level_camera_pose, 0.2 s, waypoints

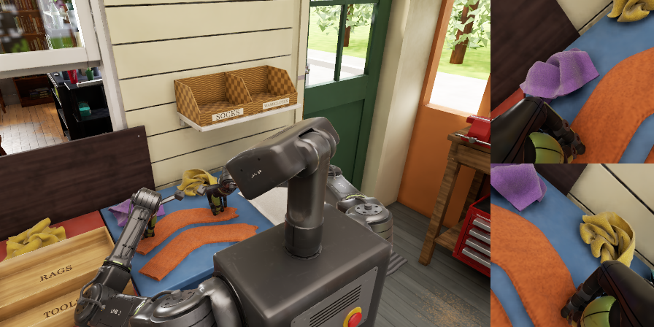R -120 721 997, 0 100 -1, -55 1 84, 0, tips 10 48 122, 19 48 124, 3 54 124, -12 49 122, -28 51 110. L -328 718 876, 0 100 0, 55 0 -83, 0, tips 12 -51 121, 21 -46 124, 3 -55 125, -13 -49 122, -28 -51 110. Base. Camera 1536, -1 46 89, 100 2 0
R470680499500600499445501584000t500500500i500500500m500500500r500500500l500500500 L418680469500600500555500417000t500500500i500500500m500500500r500500500l500500500 B500500500

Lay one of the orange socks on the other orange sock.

R471679499500600499445501584032t504473503i502526502m500522502r499527501l499528500 L418679469499600499555500417030t503530504i502473502m501480501r499471502l499476501
